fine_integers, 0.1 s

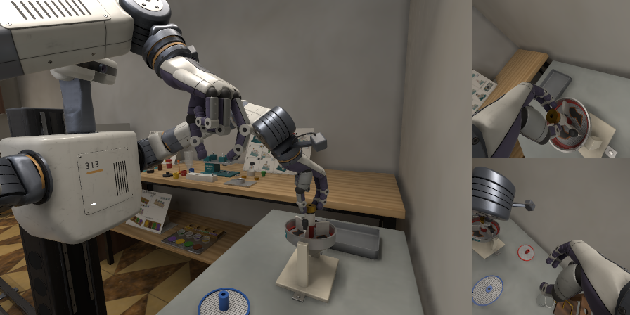R 532 -139 350, 0 0 -100, 100 0 0, 38, tips 15 20 124, 24 73 126, 6 73 125, -9 40 66, -21 39 59. L 655 113 182, 0 0 -100, -58 -81 0, 31, tips 14 -23 124, 24 -69 125, 6 -69 125, -10 -43 56, -22 -42 51. Base. Camera 685 -458 393, -36 92 -15, 93 35 -4
53225,-13936,35010,-22205,-22209,-13,3762,1511,2031,12445,2381,7290,12567,592,7297,12532,-947,4010,6615,-2105,3944,5937,65467,11325,18161,-29884,9573,5,3085,1364,-2326,12396,2394,-6892,12507,571,-6931,12536,-989,-4297,5616,-2174,-4188,5089,0,0,0

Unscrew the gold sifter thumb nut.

53230,-13901,35025,-22209,-22209,-3,3804,1521,1960,12453,2380,7311,12570,594,7289,12536,-947,4004,6614,-2080,3945,5929,65319,11354,18161,-26142,17476,79,3207,1464,-2326,12396,2392,-7013,12508,573,-7073,12533,-989,-4297,6016,-2074,-3888,5388,-3,5,-2
